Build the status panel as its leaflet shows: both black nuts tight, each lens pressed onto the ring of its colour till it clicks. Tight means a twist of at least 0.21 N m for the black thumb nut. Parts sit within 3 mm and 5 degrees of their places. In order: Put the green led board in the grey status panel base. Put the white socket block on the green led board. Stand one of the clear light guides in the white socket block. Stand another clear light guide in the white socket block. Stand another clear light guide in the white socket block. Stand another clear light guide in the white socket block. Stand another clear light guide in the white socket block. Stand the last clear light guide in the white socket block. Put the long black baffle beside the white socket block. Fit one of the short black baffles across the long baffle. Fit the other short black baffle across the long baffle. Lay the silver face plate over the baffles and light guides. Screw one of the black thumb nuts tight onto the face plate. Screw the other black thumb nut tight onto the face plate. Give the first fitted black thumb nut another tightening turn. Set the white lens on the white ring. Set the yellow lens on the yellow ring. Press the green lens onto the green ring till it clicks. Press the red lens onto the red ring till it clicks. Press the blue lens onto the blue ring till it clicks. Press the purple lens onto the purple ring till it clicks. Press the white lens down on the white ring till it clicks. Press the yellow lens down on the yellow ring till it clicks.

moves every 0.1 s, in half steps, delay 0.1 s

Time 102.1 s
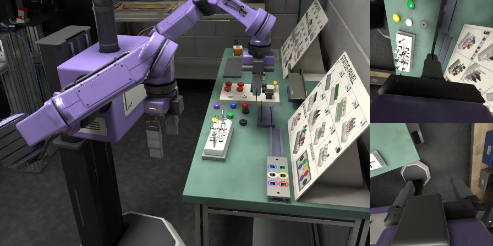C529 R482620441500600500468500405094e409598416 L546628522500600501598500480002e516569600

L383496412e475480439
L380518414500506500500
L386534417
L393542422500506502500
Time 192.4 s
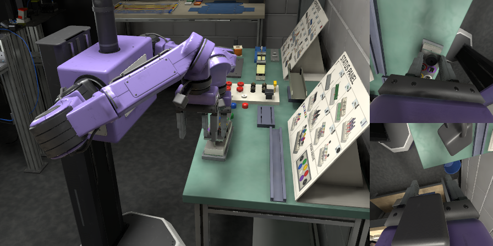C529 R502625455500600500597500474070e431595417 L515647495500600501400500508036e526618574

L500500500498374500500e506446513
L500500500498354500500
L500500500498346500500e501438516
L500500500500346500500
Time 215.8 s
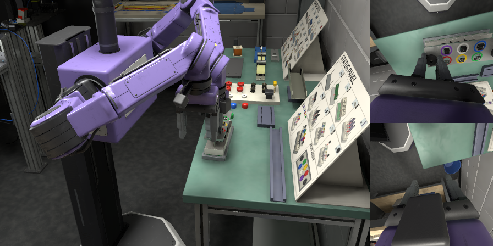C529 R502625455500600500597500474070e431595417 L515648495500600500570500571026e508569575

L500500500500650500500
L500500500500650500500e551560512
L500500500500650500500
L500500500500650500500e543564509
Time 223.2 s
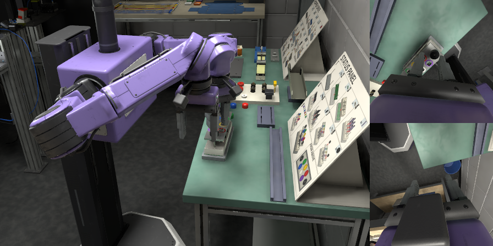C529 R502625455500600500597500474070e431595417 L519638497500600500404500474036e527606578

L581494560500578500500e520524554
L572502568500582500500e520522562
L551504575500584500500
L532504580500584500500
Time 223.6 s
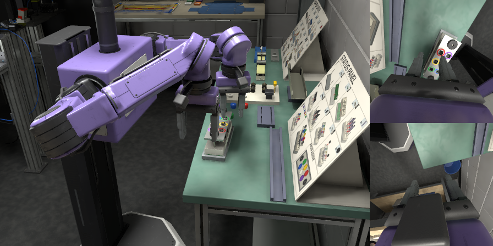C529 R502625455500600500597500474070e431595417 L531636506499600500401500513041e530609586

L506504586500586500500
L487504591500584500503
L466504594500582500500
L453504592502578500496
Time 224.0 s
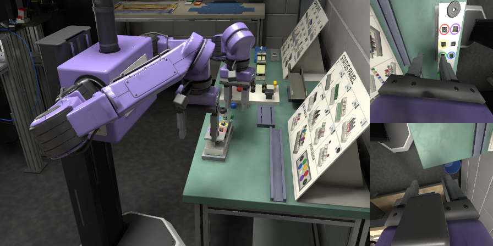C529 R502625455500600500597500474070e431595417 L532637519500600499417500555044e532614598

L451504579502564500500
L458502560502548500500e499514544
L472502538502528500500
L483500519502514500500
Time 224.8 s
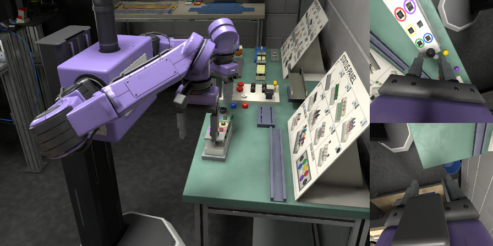C529 R502625455500600500597500474070e431595417 L524637532500600500443500582040e532617608

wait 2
L502514500
L502528500500500500503
L502544500
L502552500500500500495
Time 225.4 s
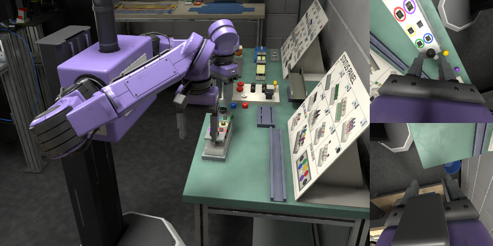C529 R502625455500600500597500474070e431595417 L524640532500600500443500582043e531620608

L502548500
L500538500
L500522500
hold
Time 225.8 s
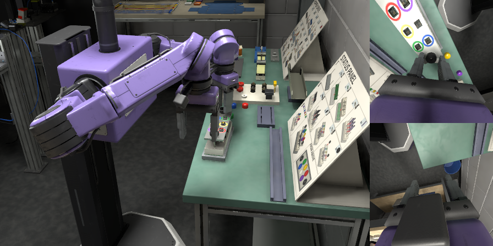C529 R502625455500600500597500474070e431595417 L524647532500600500443500582036e531626608

hold
hold
hold
L500500500500454500500
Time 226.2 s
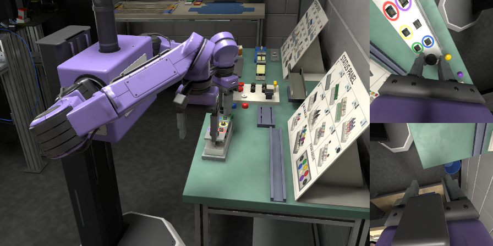C529 R502625455500600500597500474070e431595417 L524648532500600500443500582036e531626608

L500500500500406500500e504468513
L500500500500364500500
L500500500500348500500e503444519
L500498500500342500500
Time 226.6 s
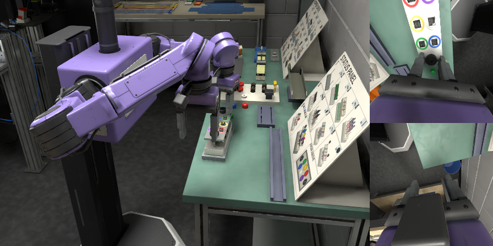C529 R502625455500600500597500474070e431595417 L524648532500600500408500539036e531620610

L502498500500340500500e499442518
L502498500500340498500
L500500500500340500500
L500500500500340498500e493436517
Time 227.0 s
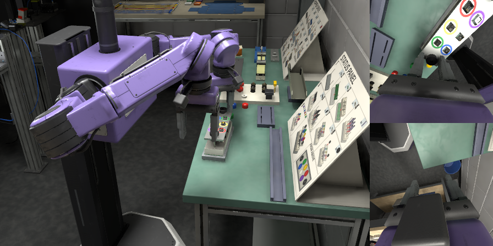C529 R502625455500600500597500474070e431595417 L524648532500600501410500456036e531610613

L500500500498338500500
L500498500500340500500e490442513
L500498500500340500500
L500498500500340500500e485438506
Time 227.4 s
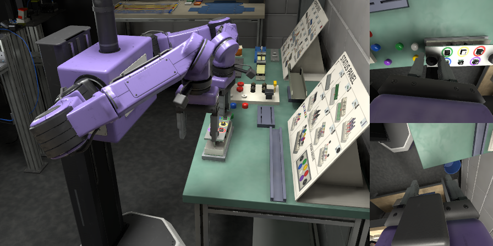C529 R502625455500600500597500474070e431595417 L524648532500600500474500403036e529601615

L500498500500338500500e483440505
L500498500500338500500
L500500500500338500500e480440501
L500500500500340500500
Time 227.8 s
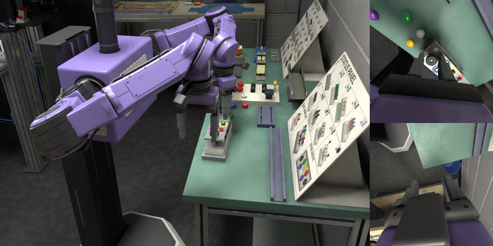C529 R502625455500600500597500474070e431595417 L524648532500600500556500417036e527591615

L500500500500340500500e476440496
L500500500500340500500
L500498500500340500500e471440493
L500498502500340500500
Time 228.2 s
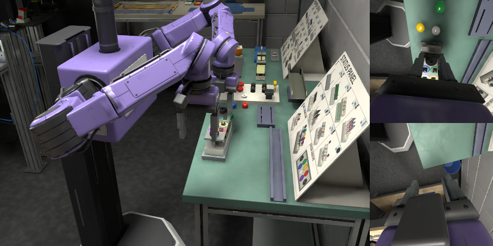C529 R502625455500600500597500474070e431595417 L524648531500600500599500488036e523581615

L502498502500348500500e467442489
L502498500500386500500
L502500500500432500500
L500500500
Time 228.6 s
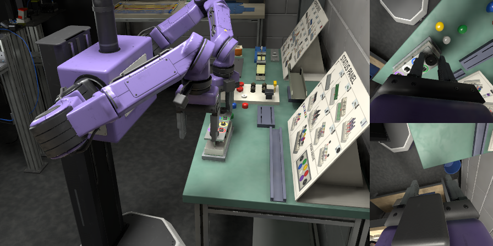C529 R502625455500600500597500474070e431595417 L524647532500600500585500552036e518574613

hold
hold
hold
hold
L500500500500542500487e512520504
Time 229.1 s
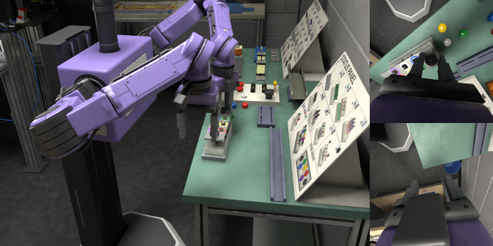C529 R502625455500600500597500474070e431595417 L524648532500600500583500556036e518573613

L500500500500586500500
L500500500500622500500e529552511
L502500500500638500500
L502500500500642500500e531560509
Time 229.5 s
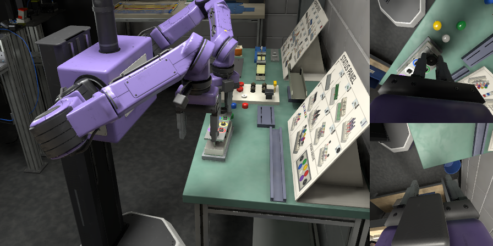C529 R502625455500600500597500474070e431595417 L524648532500600500598500518027e521579614

L500500500500644500496
L500500500500644500500e528560505
L500500500500644500500
L500500500500644500500e522560502
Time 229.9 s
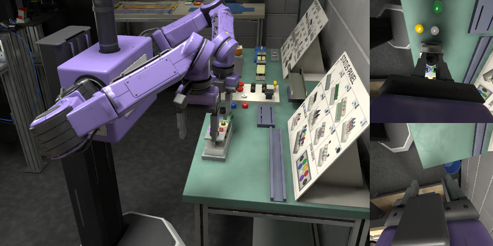C529 R502625455500600500597500474070e431595417 L524648532500600500583500445026e525588615

L500500500500644500500
L500500500500644502500e518560499
L500500500500638502500
L500500502500602500500
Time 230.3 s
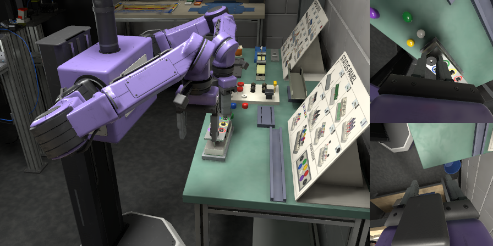C529 R502625455500600500597500474070e431595417 L524648531500600500522500402026e528597615

L500500502500560500500
hold
hold
hold
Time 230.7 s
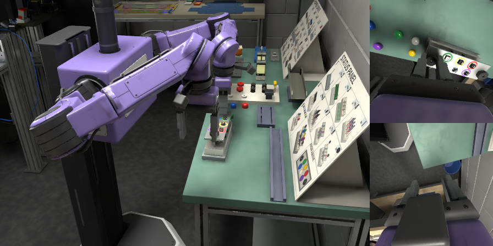C529 R502625455500600500597500474070e431595417 L524648531500600500487500401026e529599615

L500500502500502500500
hold
hold
L500500502500500500490
hold
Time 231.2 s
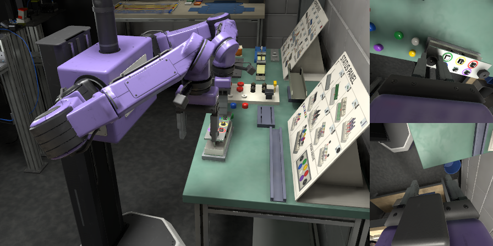C529 R502625455500600500597500474070e431595417 L524648531500600500486500401026e529599615

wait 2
L500500502500502500500
L500500502500516500500
L500500502500532500500
L500500502500544500500e505520497
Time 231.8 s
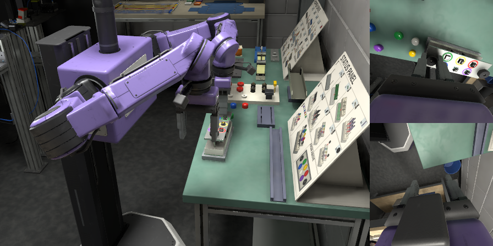C529 R502625455500600500597500474070e431595417 L524648531500600500483500401026e529600615

L500500502500550500500
L500500502500552500500
L500500502500554500500
L500500502500554500500
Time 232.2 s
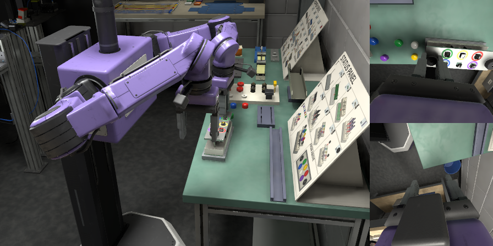C529 R502625455500600500597500474070e431595417 L524648531500600500458500409026e530603615

L500500502500554500500e505526497
L500500502500554500500
L500500502500556500500
L500500502500556500500
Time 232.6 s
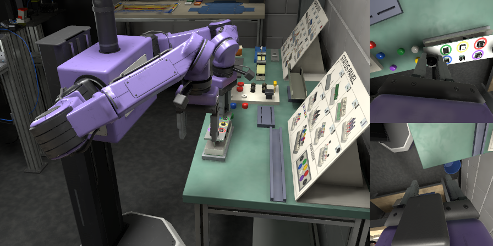C529 R502625455500600500597500474070e431595417 L524648531500600500435500424026e530606614

L500500502500554500500
L500500502500544500500
L500500502500534500500
L500500502500526500500
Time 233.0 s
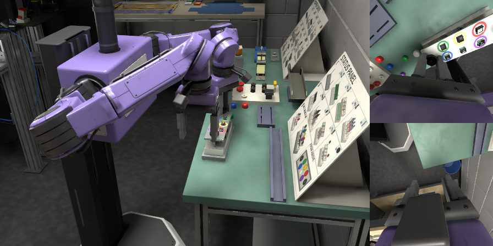C529 R502625455500600500597500474070e431595417 L524648531500600500418500443026e531608614

L500500502500494500500
hold
hold
hold
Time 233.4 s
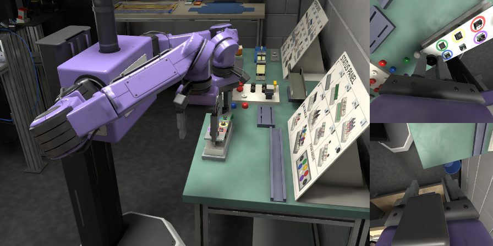C529 R502625455500600500597500474070e431595417 L524648531500600500417500444026e531608614

hold
L500500500500506500500
L502500500500512500500
L502500500500514500500
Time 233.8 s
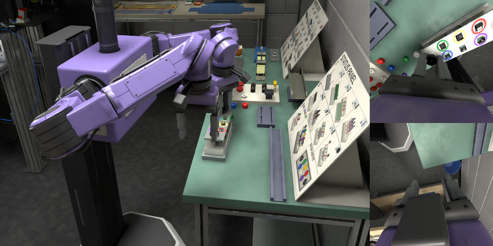C529 R502625455500600500597500474070e431595417 L524648531500600500418500443026e531608614

hold
hold
hold
hold
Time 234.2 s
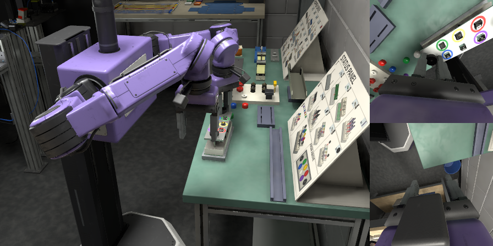C529 R502625455500600500597500474070e431595417 L524648531500600500415500447026e531608614

L500500500500504500515
L500500500500504500510
L500500500
hold
